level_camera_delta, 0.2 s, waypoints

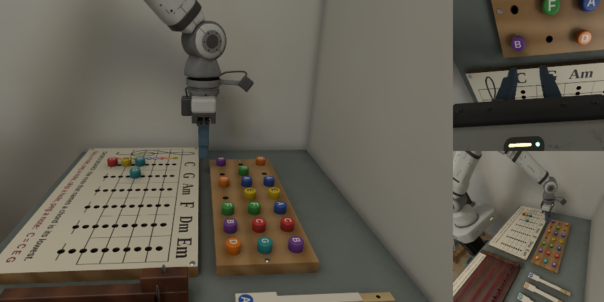R -45 261 670, -1 100 0, 7 0 -100, 34. Camera 305, 1 37 93, 100 -2 0

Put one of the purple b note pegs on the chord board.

R531504512500500500500
